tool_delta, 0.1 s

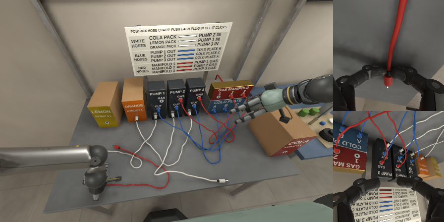R 330 410 404, -45 75 49, -74 0 -68, 25, tips 0 -22 129, 23 102 129, 0 21 131, -23 102 129. L -331 736 169, -34 94 8, 11 12 -99, 4, tips 0 12 128, 23 -102 130, 0 -10 131, -23 -102 129. Base. Camera 738, 0 74 67, 100 0 0

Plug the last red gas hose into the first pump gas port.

R500500500500500500501t500500500i500500500m500500500r500499501 L500500502500500500496t500481487i500505505m500531473r500506505 B500500500
